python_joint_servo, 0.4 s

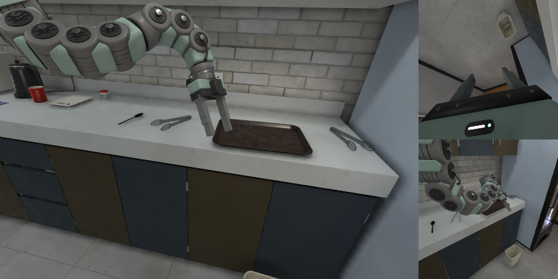R joints 41 6 29 25 27 -39 -109, 216 -545 196, -37 -40 -84, 86 -48 -15, 74. Torso joints 523. Base. Camera -315 -620 438, 87 17 -46, 21 -98 4
arm.servo_j([0.710, 0.112, 0.513, 0.443, 0.463, -0.684, -1.911])
arm.gripper.move(0.074)
torso.move(0.523)
base.move(0.000, 0.000, 0.000)

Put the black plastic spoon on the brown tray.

arm.servo_j([0.708, 0.064, 0.554, 0.532, 0.676, -0.691, -1.331])
arm.gripper.move(0.050)
